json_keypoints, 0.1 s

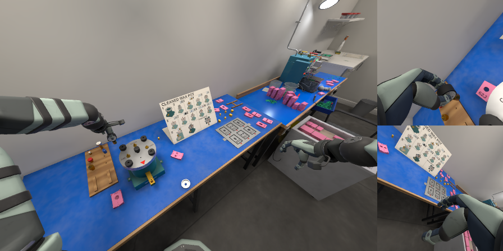R 443 -364 1077, 0 -1 -100, 98 17 0, 65, tips 13 1 105, 20 78 106, 6 78 106, -8 34 56. L 539 433 1033, 0 1 -100, -77 -64 0, 14, tips 13 -25 104, 20 -51 106, 6 -52 105, -8 -34 50. Base. Camera 137 6 1500, 74 6 -67, 8 -100 0
{"right": {"points": [442.6, -362.0, 1197.2, 401.2, -371.0, 1077.3, 484.5, -356.4, 1077.2], "thumb": [12.6, 0.8, 104.5], "index": [20.0, 77.9, 105.7], "middle": [5.5, 77.8, 105.5], "ring": [-8.1, 33.9, 55.6]}, "left": {"points": [539.0, 432.0, 1153.3, 526.1, 421.7, 1033.2, 552.3, 443.5, 1033.4], "thumb": [13.3, -25.1, 104.5], "index": [20.4, -51.2, 105.9], "middle": [5.6, -52.3, 104.9], "ring": [-8.3, -34.3, 50.2]}, "base": [0.0, 0.0, 0.000]}

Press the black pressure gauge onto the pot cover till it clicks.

{"right": {"points": [442.5, -362.1, 1197.2, 401.0, -371.0, 1077.2, 484.6, -356.3, 1077.2], "thumb": [12.7, 0.6, 104.5], "index": [20.0, 78.1, 105.7], "middle": [5.5, 78.0, 105.5], "ring": [-7.9, 33.7, 55.0]}, "left": {"points": [534.8, 393.2, 1182.8, 526.5, 387.0, 1062.8, 542.3, 400.1, 1062.8], "thumb": [14.3, -29.1, 103.5], "index": [19.5, -47.2, 104.5], "middle": [5.6, -51.2, 104.9], "ring": [-8.4, -34.7, 49.3]}}
